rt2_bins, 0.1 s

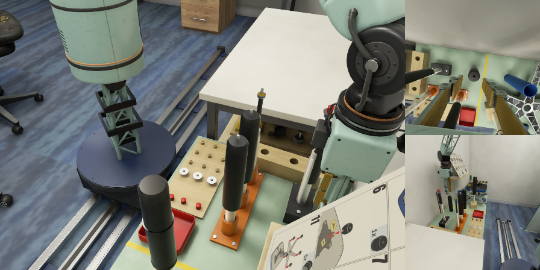R 170 -984 283, 0 3 -100, -78 -63 -2, 64. Base. Camera -213 -1197 799, 36 67 -65, 88 -48 0

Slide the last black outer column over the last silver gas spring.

0 128 127 124 128 128 128 162 128 128 128
